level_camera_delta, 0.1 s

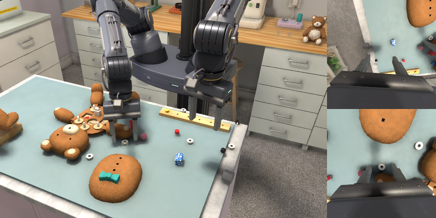R -125 587 706, 3 98 -21, -99 0 -14, 57. L 108 441 601, 0 100 -1, -79 0 61, 63. Base. Camera 625, 0 56 83, 100 0 0

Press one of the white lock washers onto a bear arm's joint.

R500510499500500500481 L500500500 B500500500
